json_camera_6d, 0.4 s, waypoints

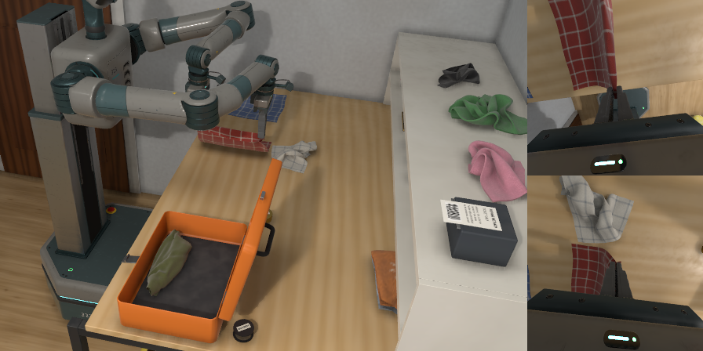R -7 -150 1869, -6 82 57, -18 56 -81, 2. L -237 -189 1898, -6 82 57, -18 56 -81, 10. Base. Camera 1068, 6 -82 -57
{"right": {"position": [-0.007, -0.150, 1.869], "rotation": [0.981, 0.153, -0.116, -0.182, 0.556, -0.811], "gripper": 0.002}, "left": {"position": [-0.237, -0.189, 1.898], "rotation": [0.981, 0.156, -0.115, -0.183, 0.556, -0.811], "gripper": 0.010}, "base": [0.000, 0.000, 0.000]}

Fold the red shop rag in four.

{"right": {"position": [-0.009, -0.170, 1.810], "rotation": [0.981, 0.156, -0.112, -0.181, 0.550, -0.816], "gripper": 0.000}, "left": {"position": [-0.239, -0.207, 1.838], "rotation": [0.981, 0.159, -0.112, -0.183, 0.549, -0.816], "gripper": 0.005}, "base": [0.000, 0.000, 0.000]}
